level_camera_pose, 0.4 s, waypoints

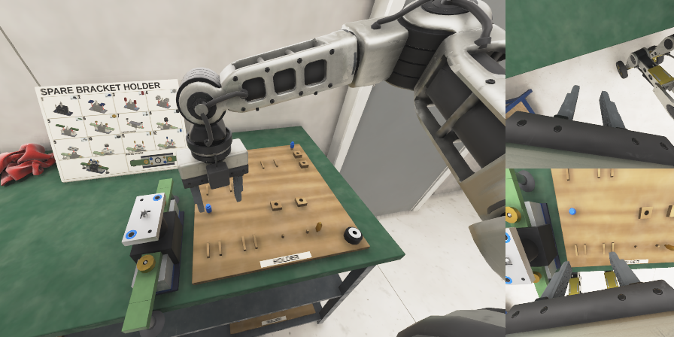R -67 303 261, 0 100 0, 93 0 36, 66. L -495 280 2, 0 100 -1, 95 -1 -31, 36. Base. Head -20 40. Camera 1258, 0 65 76, 100 0 0
R483576315500600500593500536066 L376570250500600499595499469036 B500500500 E500500

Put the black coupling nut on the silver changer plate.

R523585321500600500585500552066 L376570251500600499595500469036
